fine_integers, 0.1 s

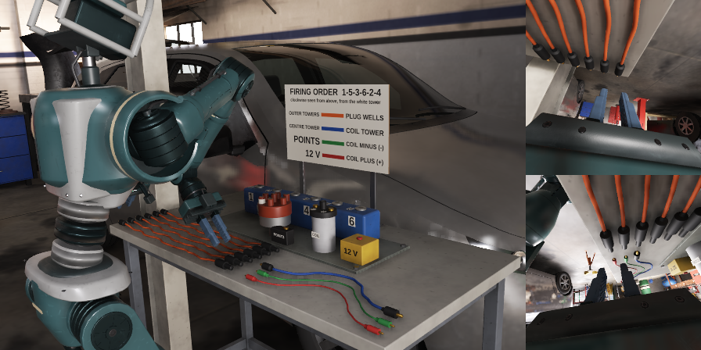R 276 -91 899, 3 -68 -73, 100 3 1, 26. L 278 435 899, 3 70 -71, -100 3 -1, 23. Base. Camera -446 -1093 1330, 64 74 -22, 74 -67 -5
27622,-9089,89858,17540,18028,-6805,2561,27763,43472,89916,-17325,17834,6954,2281,0,0,0

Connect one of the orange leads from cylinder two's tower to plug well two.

27061,-8728,88315,17458,17558,-7415,2561,26827,44276,87594,-17416,17611,7497,2281,-16,-7,0
